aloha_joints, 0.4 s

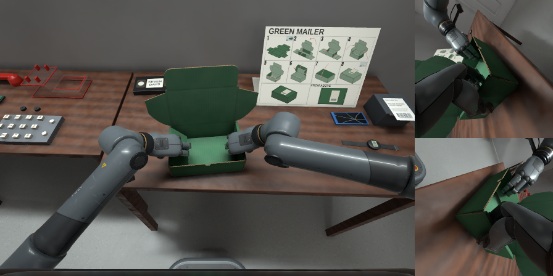R joints 36 62 -67 118 53 -37 -38, 506 -108 35, 45 -8 -89, -8 99 -12, 5, tips 16 33 123, 24 55 123, 6 54 124, -14 43 56. L joints -1 33 -26 123 43 -59 -54, 482 113 50, 43 1 -90, -13 99 -5, 43, tips 17 -22 124, 27 -83 125, 6 -78 124, -13 -41 66. Torso joints 673. Base. Head 0 54. Camera 121 0 638, 58 0 -81, 0 -100 0
[-0.025, 0.582, -0.461, 2.149, 0.756, -1.031, -0.947, 0.44, 0.017, -0.022, 0.124, 0.027, -0.083, 0.125, 0.006, -0.078, 0.124, -0.013, -0.041, 0.066, 0.632, 1.082, -1.171, 2.056, 0.926, -0.643, -0.664, 0.05, 0.016, 0.033, 0.123, 0.024, 0.055, 0.123, 0.006, 0.054, 0.124, -0.014, 0.043, 0.056, 0.673, 0.000, 0.000, 0.000, 0.001, 0.949]

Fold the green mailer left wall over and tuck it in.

[-0.019, 0.591, -0.460, 2.143, 0.748, -1.049, -0.938, 0.39, 0.017, -0.026, 0.124, 0.027, -0.082, 0.124, 0.006, -0.077, 0.125, -0.013, -0.041, 0.066, 0.629, 1.076, -1.177, 2.042, 0.934, -0.640, -0.668, 0.00, 0.020, 0.048, 0.119, 0.024, 0.054, 0.123, 0.006, 0.048, 0.122, -0.013, 0.043, 0.057, 0.673, 0.000, 0.000, 0.000, -0.001, 0.950]
